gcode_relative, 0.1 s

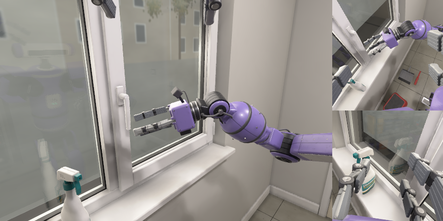R 621 23 1287, 65 71 -27, 72 -69 -9, 63. L 366 173 1583, 48 -68 -55, -80 -60 5, 128. Camera 127 396 1527, 68 -67 -29, -71 -71 -2

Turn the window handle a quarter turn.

T1 G91 G1 X3.6 Y-11.0 Z-0.9 A1.6 B-2.9 C-2.4 S63.3
